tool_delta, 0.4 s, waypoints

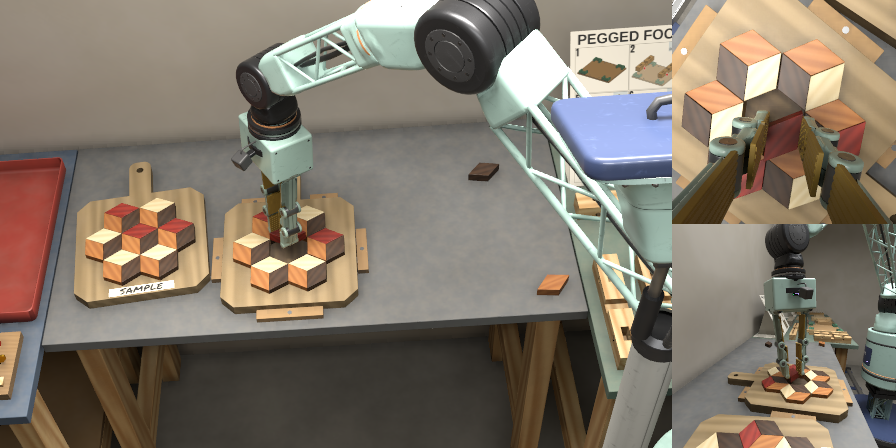R -189 1414 1212, -4 99 -10, -53 6 84, 33. Base. Camera 2285, -5 76 65, 100 6 0

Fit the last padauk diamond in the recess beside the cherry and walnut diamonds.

R498498510489490500492 B500500500
